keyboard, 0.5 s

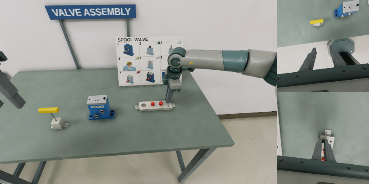R 164 526 493, 0 100 1, 7 1 -100, 9. L -356 265 234, 0 100 0, 100 0 8, 48. Camera 561, 0 69 73, 100 0 0

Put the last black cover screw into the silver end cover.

R> a34 r57 s7 q13 x9 L> d1
